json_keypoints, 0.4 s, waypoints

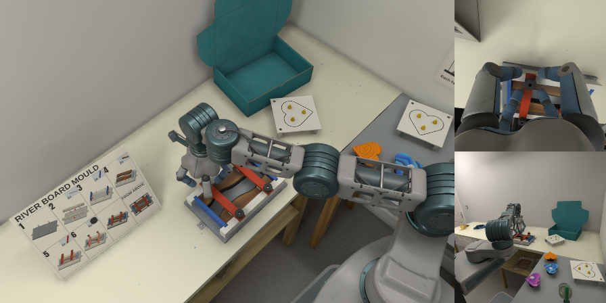R 581 125 67, 0 0 -100, -52 -86 0, 49, tips 0 -34 157, 34 0 157, 0 34 157, -34 0 157. Base. Camera 111 435 1049, 43 -35 -83, -65 -76 -1
{"arm": {"points": [581.1, 124.7, 186.9, 599.0, 154.2, 66.9, 563.2, 95.1, 66.9], "thumb": [0.0, -34.2, 157.4], "index": [33.5, 0.0, 157.0], "middle": [0.0, 33.9, 157.3], "ring": [-34.4, 0.0, 157.0]}, "base": [0.0, 0.0, 0.000]}

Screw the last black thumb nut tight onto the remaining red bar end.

{"arm": {"points": [580.5, 123.8, 187.9, 569.3, 157.7, 68.1, 591.4, 91.6, 67.6], "thumb": [0.0, -34.1, 156.8], "index": [33.4, 0.0, 156.7], "middle": [0.0, 34.1, 156.8], "ring": [-34.5, 0.0, 157.0]}, "base": [-0.1, 0.0, 0.000]}
